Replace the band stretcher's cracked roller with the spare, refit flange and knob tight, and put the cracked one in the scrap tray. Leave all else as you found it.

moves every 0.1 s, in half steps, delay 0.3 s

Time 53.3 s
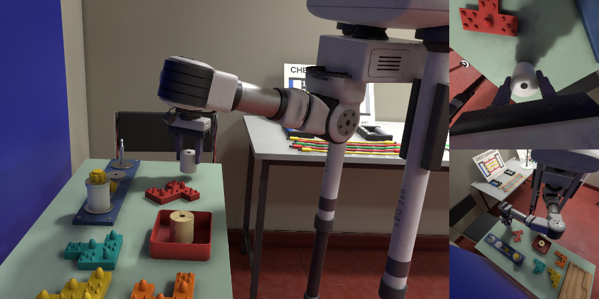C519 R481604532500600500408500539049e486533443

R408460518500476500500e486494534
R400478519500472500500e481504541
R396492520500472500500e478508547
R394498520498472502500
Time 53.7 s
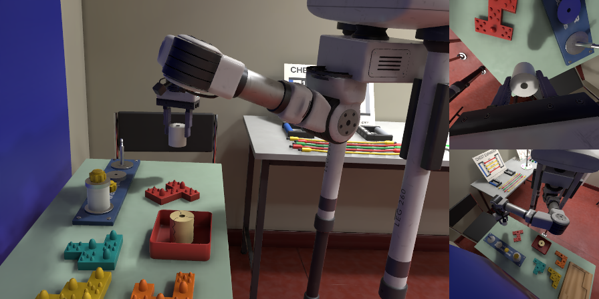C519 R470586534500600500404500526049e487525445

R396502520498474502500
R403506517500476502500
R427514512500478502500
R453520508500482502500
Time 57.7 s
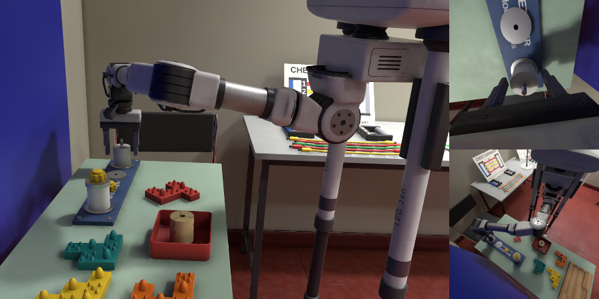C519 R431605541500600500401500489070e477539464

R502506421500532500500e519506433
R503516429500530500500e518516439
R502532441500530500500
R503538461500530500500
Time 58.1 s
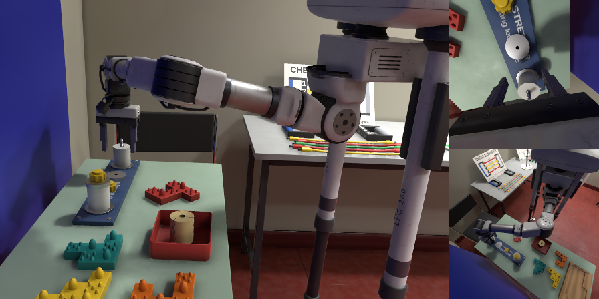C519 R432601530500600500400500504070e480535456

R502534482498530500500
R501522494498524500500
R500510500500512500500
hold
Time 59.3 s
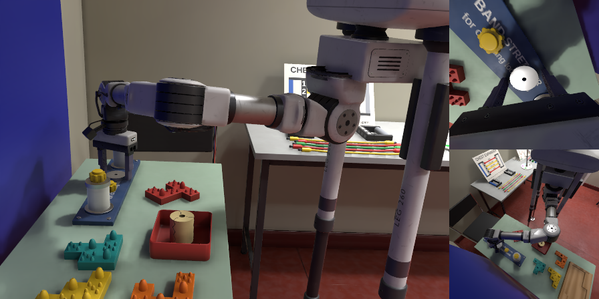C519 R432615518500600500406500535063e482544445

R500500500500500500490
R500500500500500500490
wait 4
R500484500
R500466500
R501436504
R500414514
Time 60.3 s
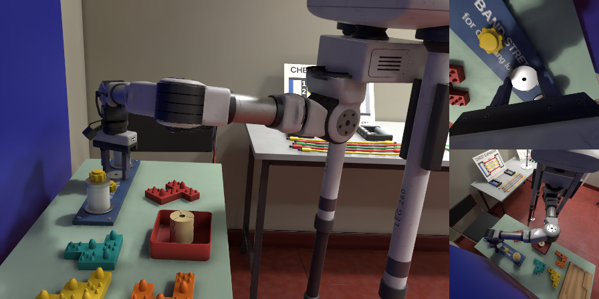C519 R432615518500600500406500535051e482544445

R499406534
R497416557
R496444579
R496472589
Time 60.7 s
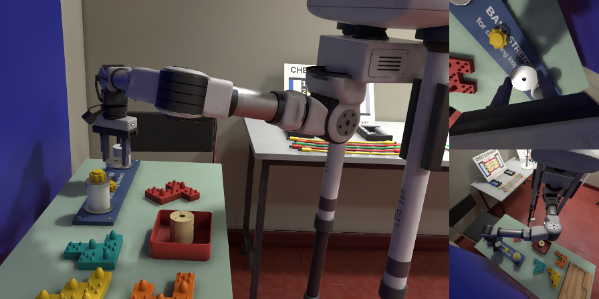C519 R432602520500600500406500535051e483537445

R497500571
R498516545
R499516520
hold
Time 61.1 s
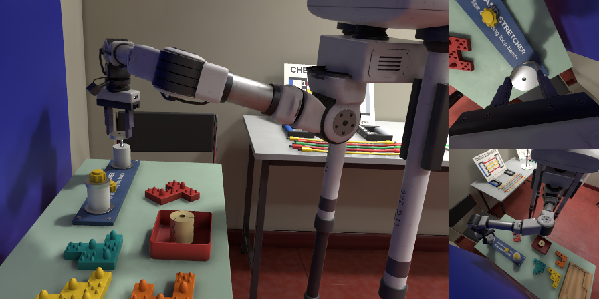C519 R431589535500600500406500535051e480532459

hold
hold
R500502500
R500506500
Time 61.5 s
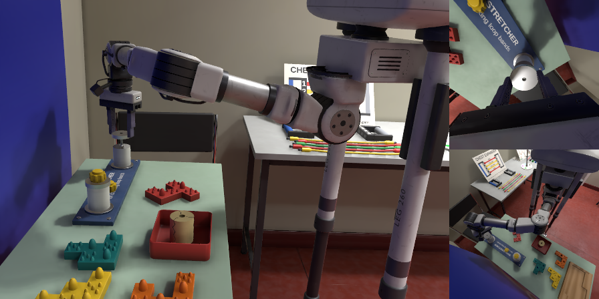C519 R431592541500600500406500535051e478533464

R500512500
R500516498
R500512498
hold
hold
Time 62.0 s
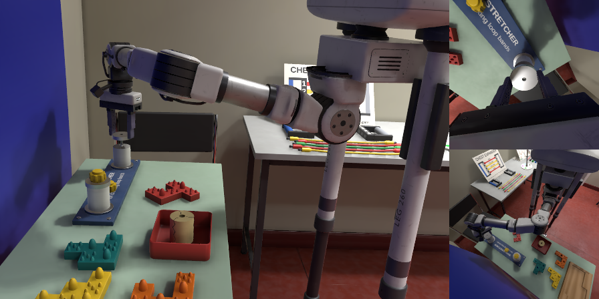C519 R431593541500600500406500535051e478534464

hold
R500514500
R500526500
R500524500
R500512500
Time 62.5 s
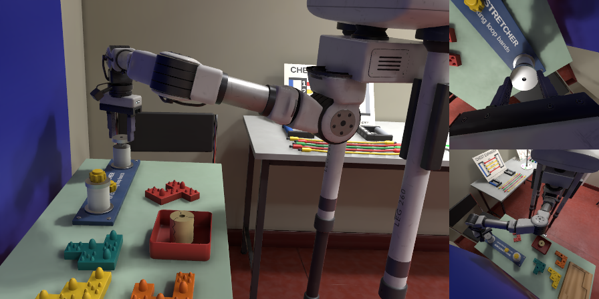C519 R431595541500600500406500535051e478534464

hold
hold
hold
hold
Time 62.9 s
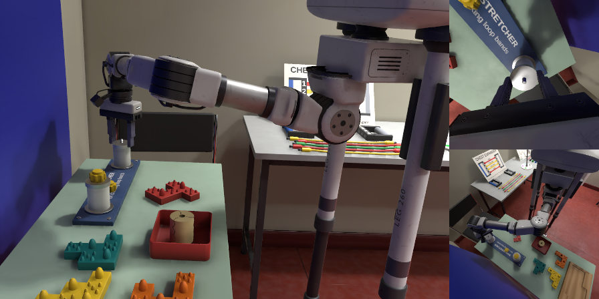C519 R431599541500600500406500535051e478536464

R500502500500500500519
hold
hold
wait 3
R500494500
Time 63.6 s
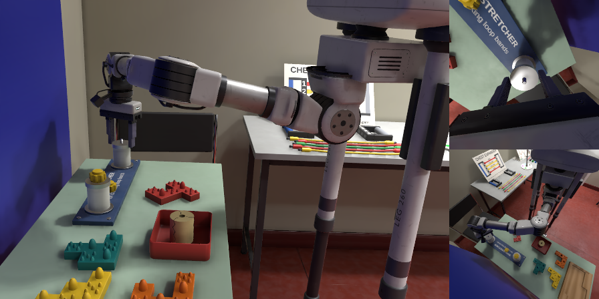C519 R431599541500600500406500535065e478537464

R500484500
R502476482500494500481
R503472445500482500500
R503478415500474500500
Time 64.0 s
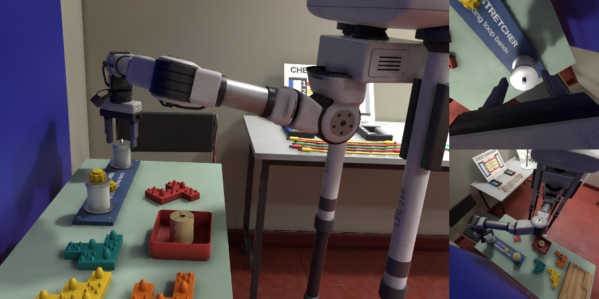C519 R431599541500600500406500535070e478536464

R502490397500472498500e529494415
R504500391500472498500
R506504390500472500500
R504516397500472500500
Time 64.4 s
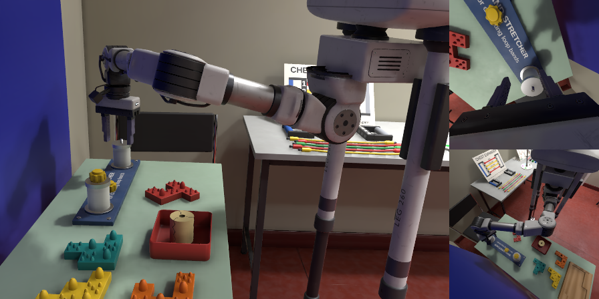C519 R432594528499600500402499521053e481533455

R503538405500472498500
R503552431500474498500
R501552464500474500500
R500538488500478500500
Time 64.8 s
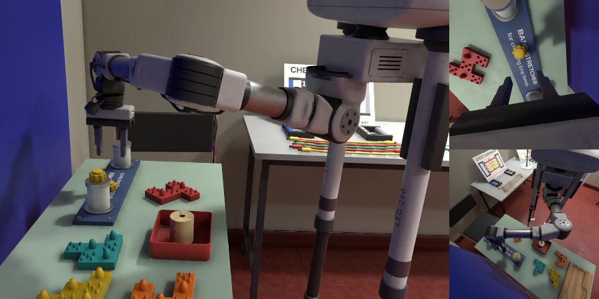C519 R433596505500600500400500500051e489532437

hold
R500502500
hold
R500500500
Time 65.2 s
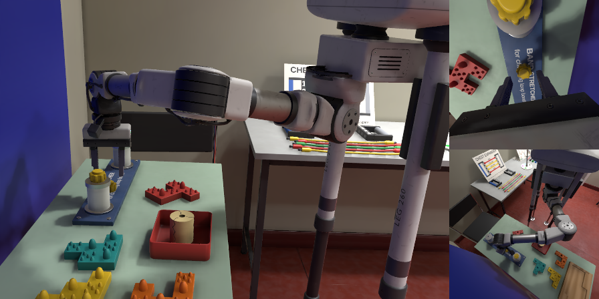C519 R433606497500600500401500483051e492536430

R500510500
R500530500
R500542502
R500540502
R500526500
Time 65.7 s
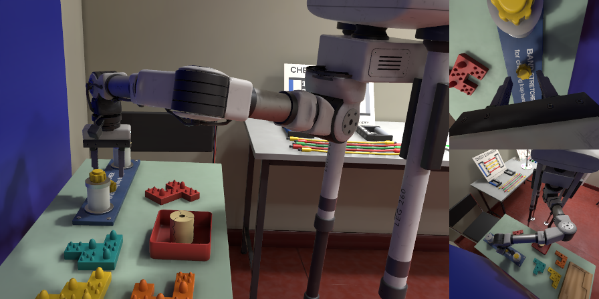C519 R433607497500600500401500483051e492536430

R500512498
R500504500
hold
R500500500500500500460
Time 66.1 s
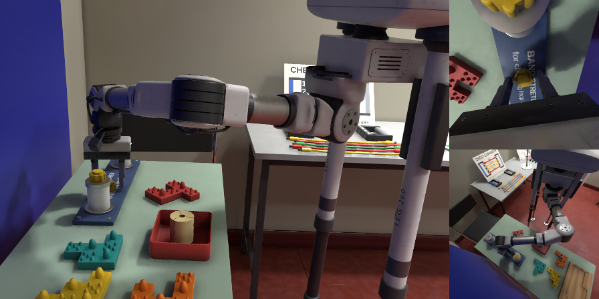C519 R433614498500600500401500483051e491540430

R500500500500500500460
R500500500500500500460
hold
R500500500500500500460
R500500500500500500490
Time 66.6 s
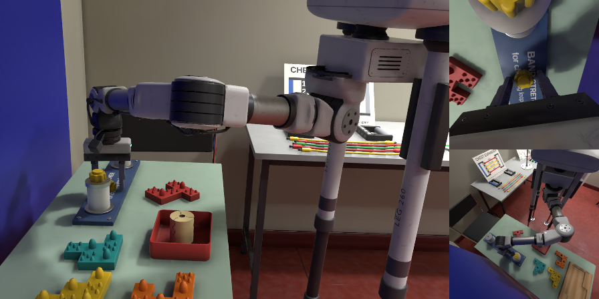C519 R433615498500600500401500483051e491540430

R500500500500500500490
R500500500500500500490
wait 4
R500484500
R500466500
R501442506
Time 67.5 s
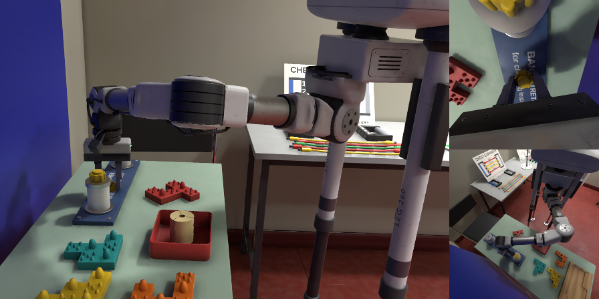C519 R433615498500600500401500483035e491540430

R500422518
R499418540500502500500
R496426561e480472545
R496444577498502500500e471482558
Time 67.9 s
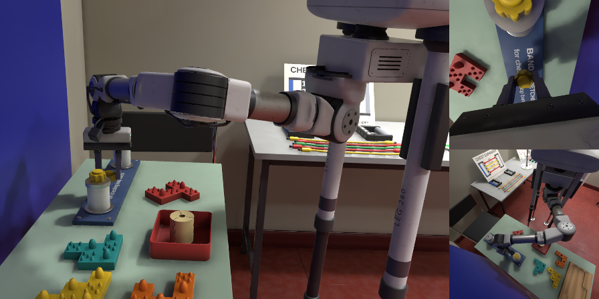C519 R433606498500600500401500483035e492537431

R495462587500504500500
R497476595500504500500
R497488597
R497498597500502500500
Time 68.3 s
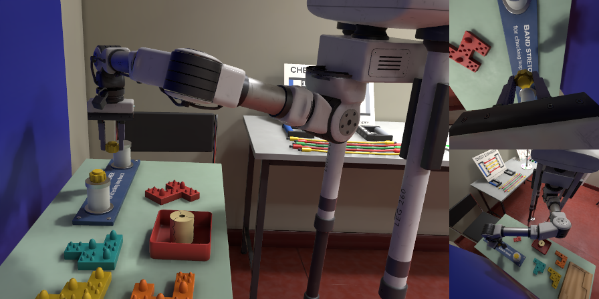C519 R432591513500600500401500485035e488530439

R496504591
R497512567500502500500
R497518541
R498512516502502502500
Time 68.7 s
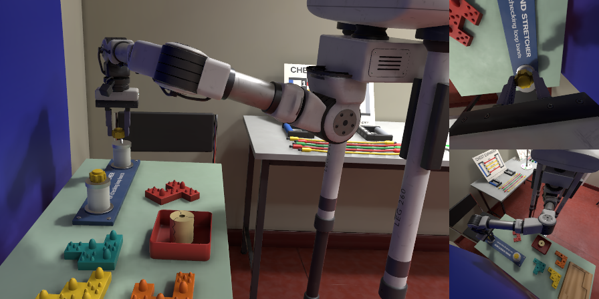C519 R432589534501600500401500487035e481529456

R501504504
hold
hold
R500504502
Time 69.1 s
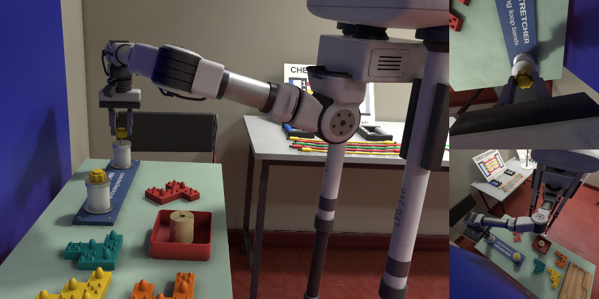C519 R431592541500600500401500488035e479531465

R500506502
R498512500
R498518500
R500516500
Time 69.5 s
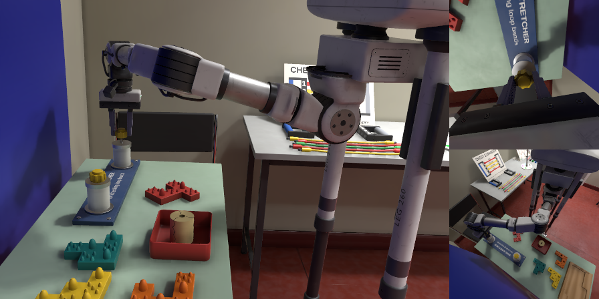C519 R431592541500600500401500488035e479531465

R500512500
hold
R500502500
hold
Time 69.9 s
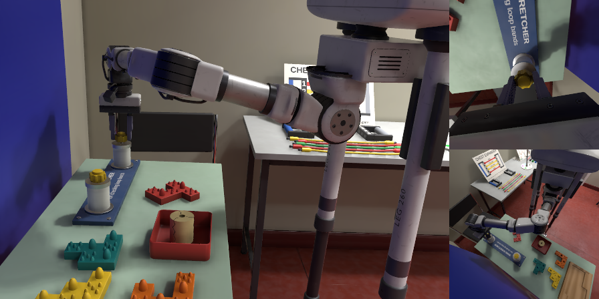C519 R431595541500600500401500488035e478533465

hold
R500502500500526500500
R500502500500556500500
R500502500500582500500
R500502500500600500500
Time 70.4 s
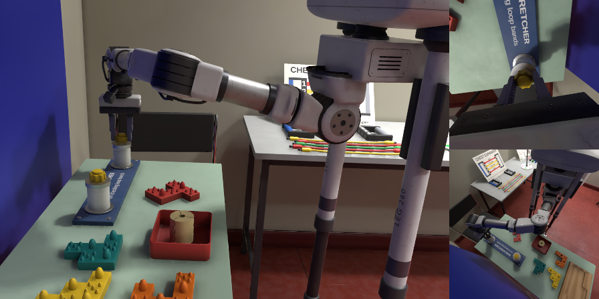C519 R431596541500600500400500490035e478533464

R500502500500610502500
R500502500500612502500
R500502500500612502500
R500502500500612502500
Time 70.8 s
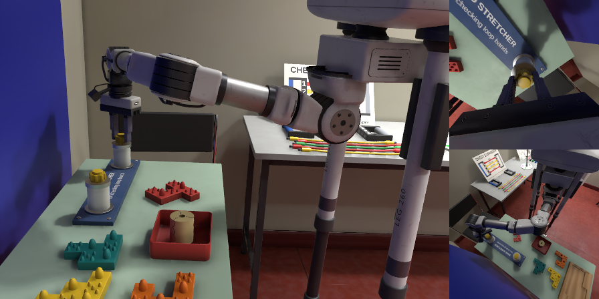C519 R431596541500600500415500553035e478535464

R500502500500612502500
R500502500500612502500
R500502500500612502500
R500502500500612502500
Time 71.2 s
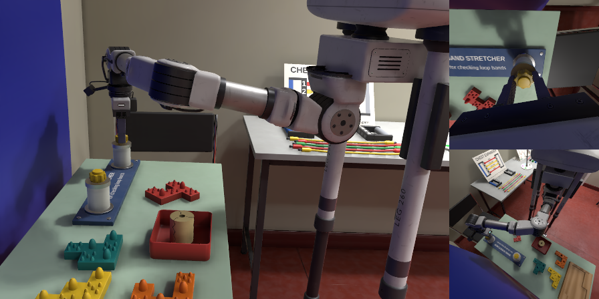C519 R431596541501600500482500598035e477538464

R500502500500612502500
R500502500500612502500
R500502500500612502500
R500502500500612500500e498518498
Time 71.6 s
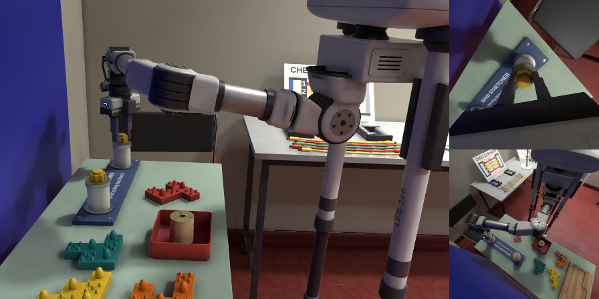C519 R431596541500600500562500579035e477540464

R500502500502610500500
R500502500502610500500
R500502500500612500500
R500502500500612500500
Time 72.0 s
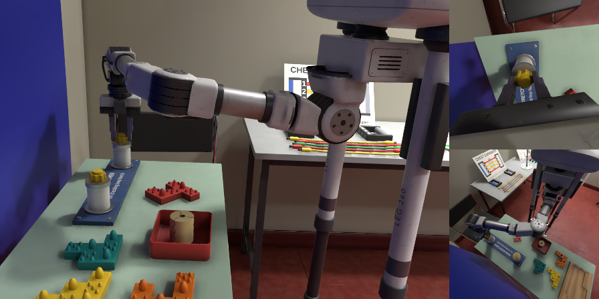C519 R431596541500600499600500507035e476543464

R500502500500612500500
R500500500500612500500
R500500500500612500500
R500500500500612500500
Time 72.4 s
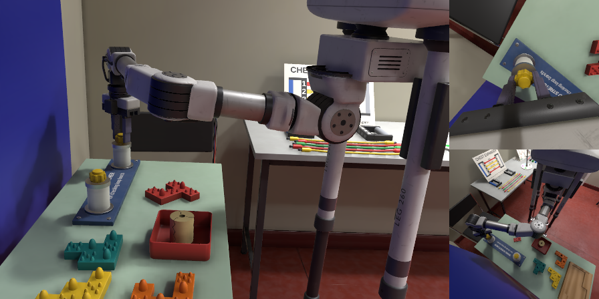C519 R431596541500600500572500431035e476545464

R500500500500612500500
R500500500500608500500
R500500500500590500500
R500500500500568500500
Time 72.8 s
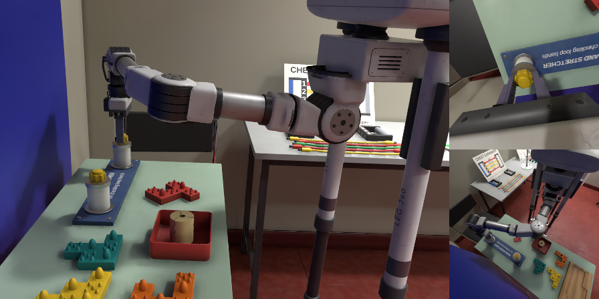C519 R431596541500600500497500400035e476546464

R500500500500538500500
R500500500500514500500
hold
hold
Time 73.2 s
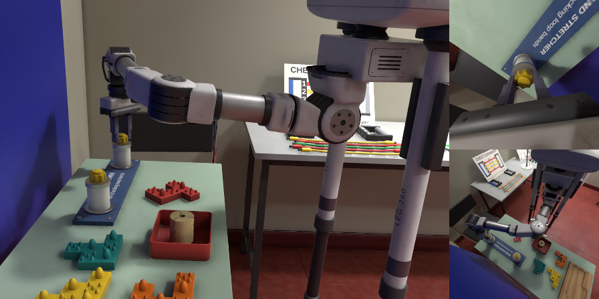C519 R431596541500600500440500420035e476546464

R500500500500500500516
hold
hold
hold
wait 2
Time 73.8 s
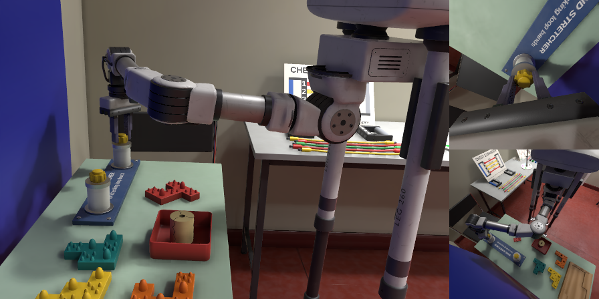C519 R431596541500600500438500421035e476546464

R500500500500496500500
R500500500500474500500
R500500500500446500500
R500500500500418500500
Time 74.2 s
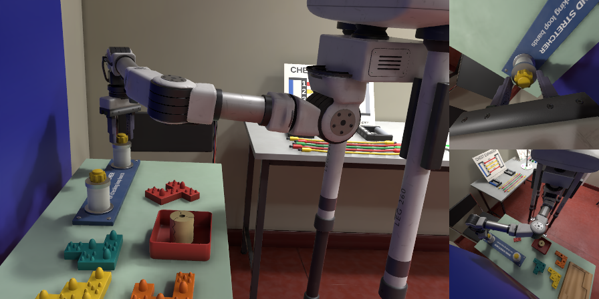C519 R431596541500600500438500421051e476546464

R500500500500398500500e500502500
R500500500500390500500
R500500500502390500500
R500500500502390500500
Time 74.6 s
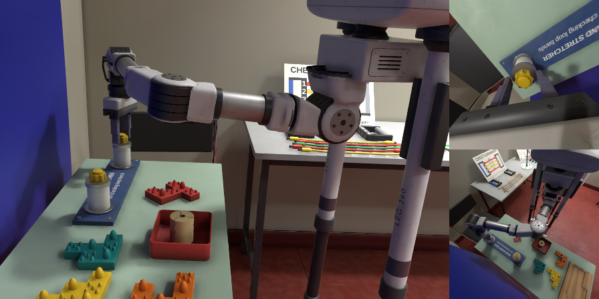C519 R431596541500600500481500402051e476546464

R500500500500388500500
R500500500500388500500
R500500500500388500500
R500500500500388500500
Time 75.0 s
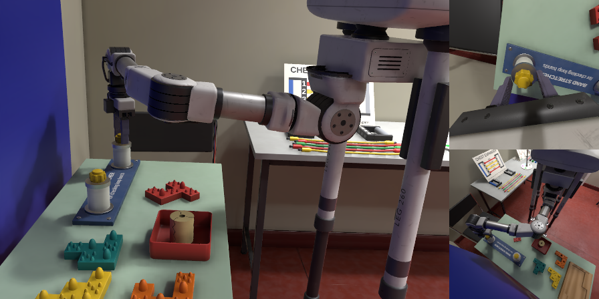C519 R431596541500600500560500420051e476545463

R500500500500390500500
R500500500502390500500
R500498500502388500500
R500498500500388500500e502498498
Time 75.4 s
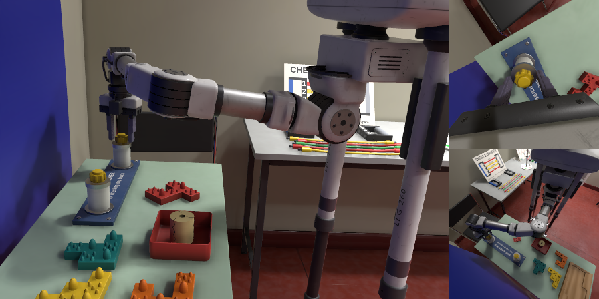C519 R431596541500600500600500491051e476543464

R500500500500388500500
R500502500500390500500
R500500500500390500500
R500500500500388500500
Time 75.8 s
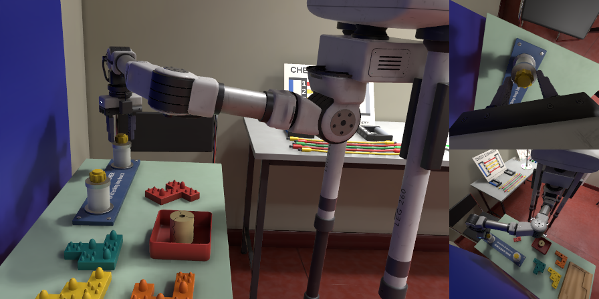C519 R431596541500600500573500568051e477542464

R500500500502388500500
R500500500502388500500
R500498500500388498500
R500498500500390498500
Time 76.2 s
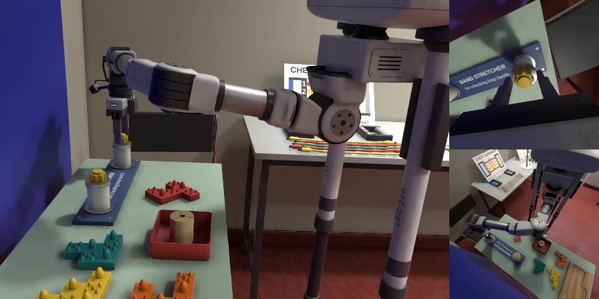C519 R431596541500600500499500600051e477540464

R500500500500390500500
R500500500500388500500
R500500500500392500500
R500500500500408500500
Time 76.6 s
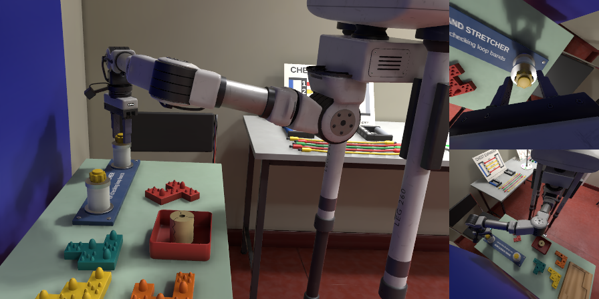C519 R431596541500600500425500566051e477537464

R500500500500430500500
R500500500500462500500
hold
hold
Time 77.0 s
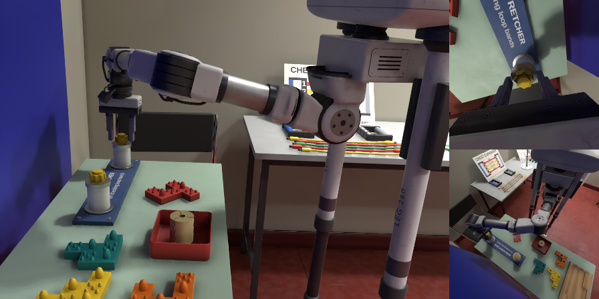C519 R431596541500600500400500499051e478534464

R500500500500500500460
R500500500500500500460
R500500500500500500460
R500500500500500500460
R500500500500500500490
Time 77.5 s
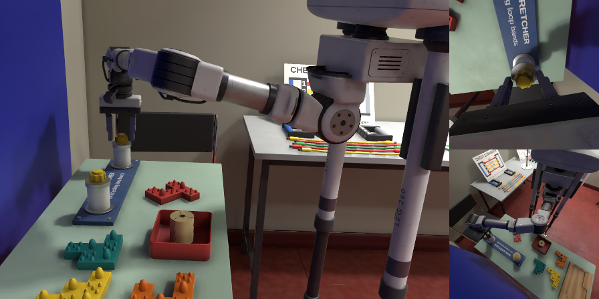C519 R431596541500600500401500488051e478533465

R500500500500500500490
R500500500500504500490
R500500500500526500500
R500500500500554500500
R500500500500582500500
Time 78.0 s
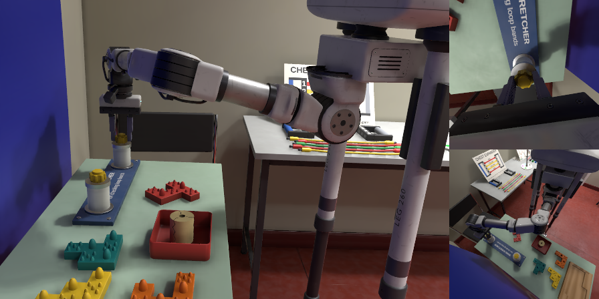C519 R431596541500600500401500488035e478533465

R500500500500602500500
R500500500500610500500e496524497
R500500500500610500500
R500500500500610500500
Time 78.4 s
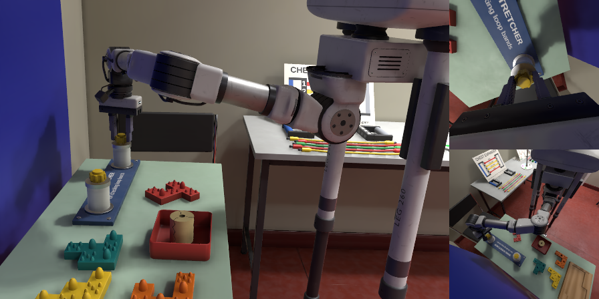C519 R431596541500600500403500525035e478534464

R500500500500612500500
R500500500500612500500
R500500500500612502500
R500500500500612502500
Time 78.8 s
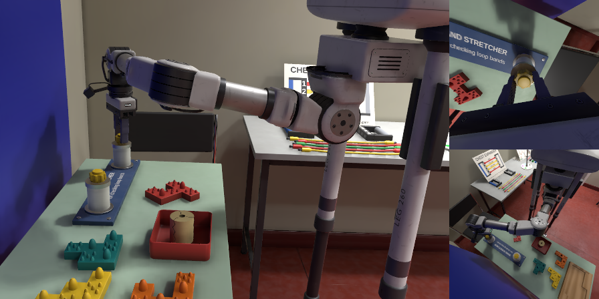C519 R431596541500600500453500588035e477539464

R500500500500612502500
R500500500500612502500
R500500500500612502500
R500500500500612502500
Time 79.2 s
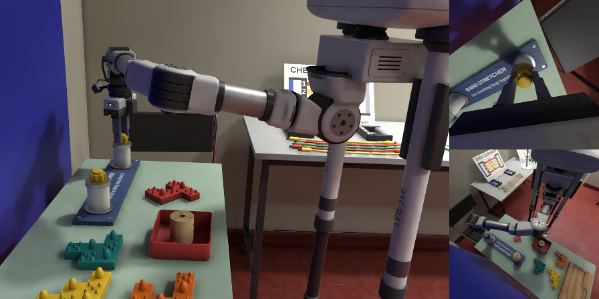C519 R431596541500600500534500594035e477541464

R500502500500612502500
R500502500500610502500
R500502500500610502500
R500502500500612502500
